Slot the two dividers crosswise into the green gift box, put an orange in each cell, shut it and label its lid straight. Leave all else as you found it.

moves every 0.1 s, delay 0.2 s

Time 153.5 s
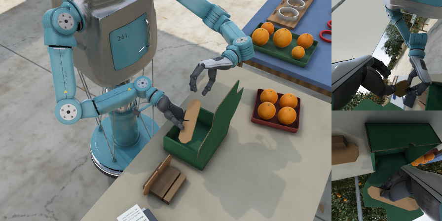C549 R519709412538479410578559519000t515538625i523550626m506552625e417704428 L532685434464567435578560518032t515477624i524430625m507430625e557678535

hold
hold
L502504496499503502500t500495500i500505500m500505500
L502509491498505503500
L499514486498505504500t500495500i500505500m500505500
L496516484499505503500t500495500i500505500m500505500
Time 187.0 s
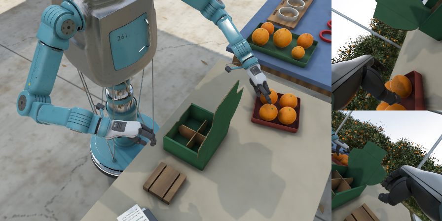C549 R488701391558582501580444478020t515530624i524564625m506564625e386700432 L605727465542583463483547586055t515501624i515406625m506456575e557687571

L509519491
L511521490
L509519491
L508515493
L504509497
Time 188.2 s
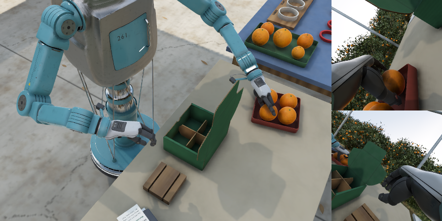C549 R488701391558582501580444478020t515530624i524564625m506564625e386700432 L611738460541583462483548586058t515503624i515404625m506456575e558687560

Lt500495500i500506500
Lt500498500m500500499
Lt501493500i501509500m500500497
Lt501487500i501513500
L500499500t500486500i501513500m500500497
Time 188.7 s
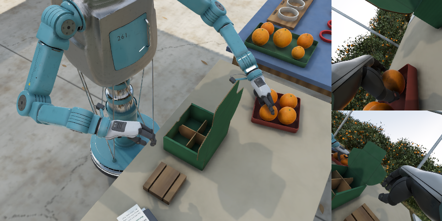C549 R488701391558582501580444478020t515530624i524564625m506564625e386700432 L611738460541583462483548586044t515494624i515414625m506456574e558687560

L500492500t500485499i501514499m500500497
L500481500m500500497
L499465501m500500497
L495455503m500500497
L485453509
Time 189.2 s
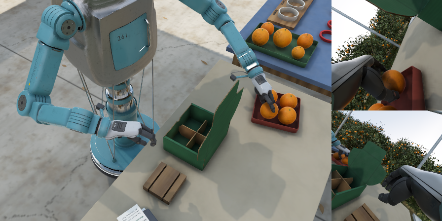C549 R488701391558582501580444478020t515530624i524564625m506564625e386701432 L611733460541583462483548586042t515493624i515417625m506456569e558686562

L473459514501501501500m500500497
L461473512504502502500
L453485507506503504500m500500497e501494515
L447495502507504506500e501497507
L446498499507504506500e500500499
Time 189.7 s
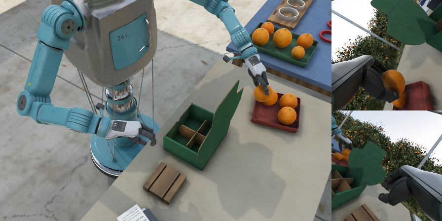C549 R488701391558582501580444478020t515530624i524564625m506564625e386700432 L597714465539585464484544588042t515493624i515417625m506456565e561681574

L446500494508504506500m500499499e500503490
L447501488508504506500e500504480
L450501479508505506500
L455500471508504506500
L462500462507504506500
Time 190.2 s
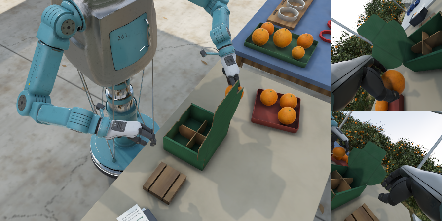C549 R488701391558582501580444478020t515530624i524564625m506564625e386700432 L569713462528593474486530594042t515493624i515417625m506455563e561681571

L467500456506503505500
L471500453505503504500
L473500452505503504500
L474500451505503504500
L475499451505503504500
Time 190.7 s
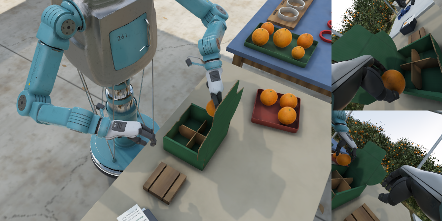C549 R488701391557582501580444478020t515530624i524564625m506564625e386700432 L550714441517597485490517598042t515493624i515417625m506455563e557684545

L476500453504503504500
L477500457504502503500
L482500467503502502500
L488499477501501502500
L495499488500500501500
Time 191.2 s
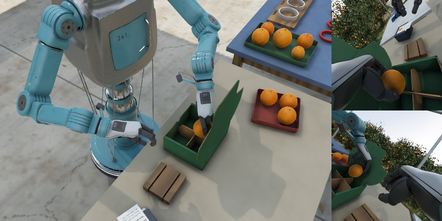C549 R488701391557582501580444478020t515530624i524564625m506564625e386700432 L536714417510599494494507600042t515493624i515417625m506455563e544678517

Le500495496
hold
hold
L502505498500498502500
L504511496501496503500e496497496
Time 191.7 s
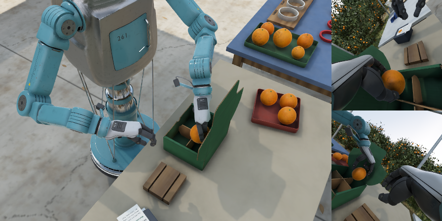C549 R488701391558582501580444478020t515530624i524564625m506564625e386701432 L534714413509599494494506600042t515493624i515417625m506455563e540675511

L504520495502495503500e496495494
L504526495501495503500e496495494
L503531497t502486500e497497496
L502530499500498501500e497498497
L501526500e496500497
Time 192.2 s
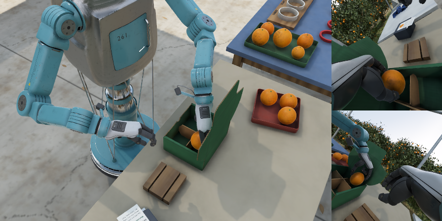C549 R488701391558582501580444478020t515530624i524564625m506564625e386701432 L536724411504600497487504599042t515493624i515417625m506455563e538673509

L500521500500500500500e495503498
L500516500
L500512501
hold
hold
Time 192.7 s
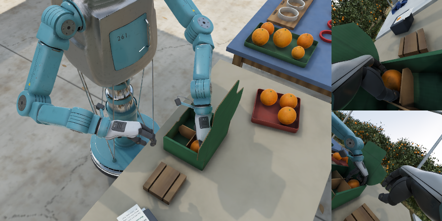C549 R488701391558582501580444478020t515530624i524564625m506564625e386701432 L536736411504600497486504599042t516493625i515417625m506455563e536674507

hold
L500500500t500493500i500506500
L500499500t499500500i500501500
Lt500501500i500499500
L500497500t500502500i500498500
L500491500t500503500i500497500
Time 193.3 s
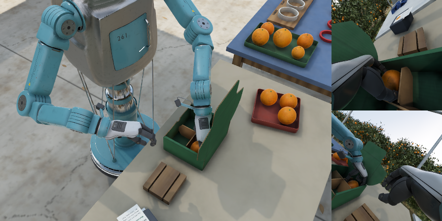C549 R488701391558582501580444478020t515530624i524564625m506564625e386701432 L536737411504600497486504599043t516493625i515416625m506455563e535675507

L500480500t500503500i500496500m500500501
L501466503500500499500t500503500i500495500m500501505e516482505
L503459510500500498500t500501500m500500506e524478510
L506470527501500494500m500500506
L510487544501500490500m500500506
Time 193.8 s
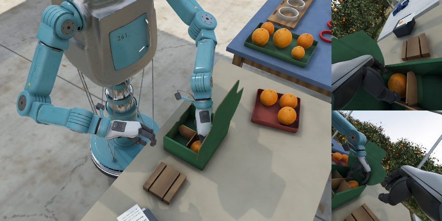C549 R488701391558582501580444478020t515530624i524564625m506564625e386701432 L536726411505600496486504599049t516497625i515411625m506456566e539671508

L513497553501501488500t499500500m500501505
L514501555501501488500
L513504556501500488500
L514504555501500488500m500500501e522499542
L517504554501501488500e519496543
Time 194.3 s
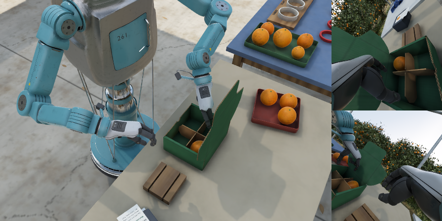C549 R488701391558582501580444478020t515530624i524564625m506564625e386701432 L543720436524597497488506599049t515497625i515410625m506457574e556668526

L522504551501501489500e516496545
L530505547501501491500e513496547
L537505542501502492500e510495547
L543505535500502494500e507493545
L548505528499502496500e504491541
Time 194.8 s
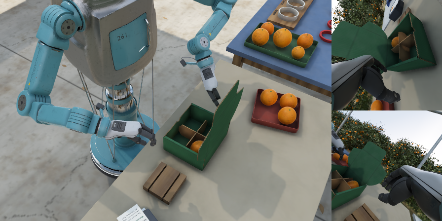C549 R488701391558582501580444478020t515530624i524564625m506564625e386700432 L556722462542591496491508599049t515497625i515410625m506457574e566667550

L552505522499502497500e503488535
L554505518499503498500e501489528
L554504516499503499500
L554503516498503499500
L553504516498503499500
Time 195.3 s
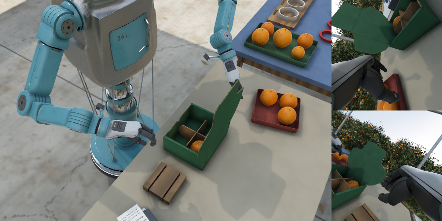C549 R488701391558582501580444478020t515530624i524564625m506564625e386701432 L583724475548588493497510599049t515497625i515410625m506457574e568662570

L549505514
L538503511499502499500
L526502507
L513500504
L504500501
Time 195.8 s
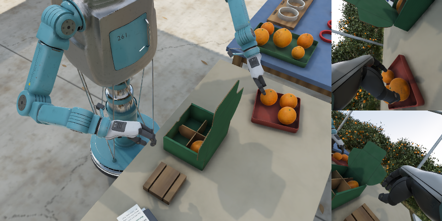C549 R488701391558582501580444478020t515530624i524564625m506564625e386700432 L607726482549587488501513599049t515497625i515410625m506457574e569658575

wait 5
L499500500
hold
hold
hold
L504507498499500500500t500507500i500493500
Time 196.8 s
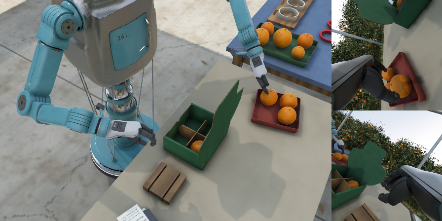C549 R488701391558582501580444478020t515530624i524564625m506564625e386700432 L609726483549587488501513599049t515497625i515410625m506457574e569657575

L508514497
L511520497
L512521497
L511520497
L509516498
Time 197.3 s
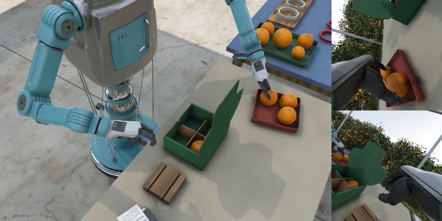C549 R488701391558582501580444478020t515530624i524564625m506564625e386700432 L612733482549587488501514599059t515504625i515403625m506457574e569659572

L506509499
hold
hold
hold
Lt500496500i500505500
Lt500490500i500511500
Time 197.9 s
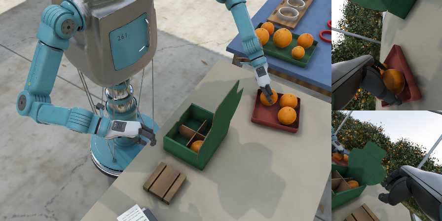C549 R488701391558582501580444478020t515530624i524564625m506564625e386700432 L616738481549586488501514599059t515504625i515403625m506457574e568662567

Lt500490500i500511500
Lt500490500i500511500
Lt500492500i500504500
Lt500499500
Lt501494500i501508500m500500497
Lt501489500i501513500
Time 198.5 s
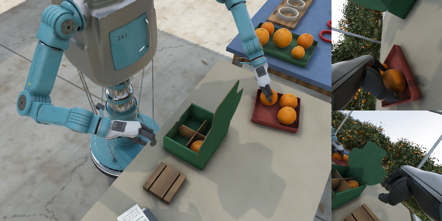C549 R488701391558582501580444478020t515530624i524564625m506564625e386700432 L616738481549586488501514599044t515494625i515414625m506457574e568662567

L500495500m500500497
L500487500t500487499i501514499m500500497
L497473499500501501500t500486499m500500497
L492460498m500500497e505468507
L481460494500500503500m500500497
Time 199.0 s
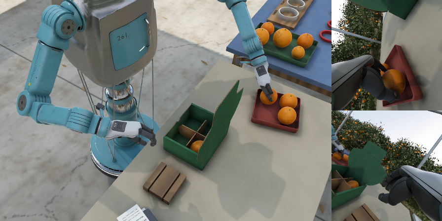C549 R488701391558582501580444478020t515530624i524564625m506564625e386700432 L616736481549586488501513599043t516494625i515416626m506457571e569660568

L464474490500499506500
L452486486501499507500m500500497
L448491485501500507500
L447493484500500508500m500500497
L447494484500500508500e501500491
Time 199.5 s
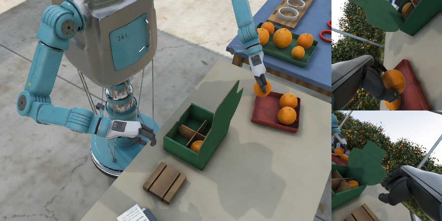C549 R488701391558582501580444478020t515530624i524564625m506564625e386701432 L602721477542590488500513599042t516493624i515416626m506456566e570651572

L448494482501500508500
L450494478501500508500t499487499m500499499
L453494472500499507500
L457495465500500507500
L463495459500500506500
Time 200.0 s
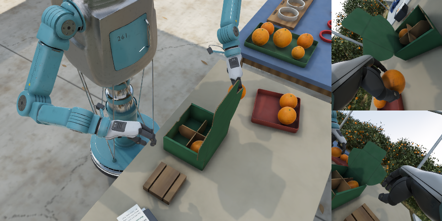C549 R488701391558582501580444478020t515530624i524564625m506564625e386701431 L573718468529595489498512599042t516493624i515416626m506456563e570652565

L469495455500500506500e492500452
L473496453500500505500e489498452
L476496453500500504500
L480497460500500504500
L486497470
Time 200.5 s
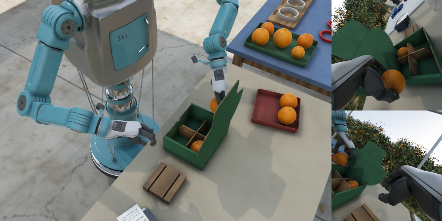C549 R488701391558582501580444478020t515530624i524564625m506564625e386700432 L554716446519598490496511599042t515493624i515416626m506456563e567654542

L492498482
L497499493500500501500t501487500
L500499499
L500499500499500500500
L500499500
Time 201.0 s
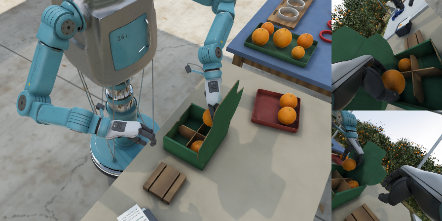C549 R488701391558582501580444478020t515530624i524564625m506564625e386701432 L547715432514599491495510599042t515493624i515416626m506456563e561655529

hold
L502501500500499501500
L504505499499497503500
L505512498498496505500
L507521498498495507500
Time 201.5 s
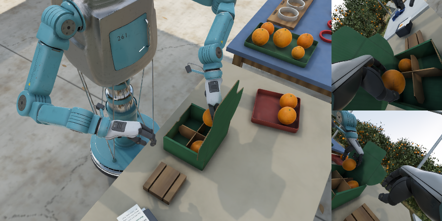C549 R488701391558582501580444478020t515530624i524564625m506564625e386701432 L547715432514599490495511599043t515493624i515417626m506456563e561655529

L506527498499495506500
L503531499e495515498
L500529500499500501500
L499525500
L500521500500500500500
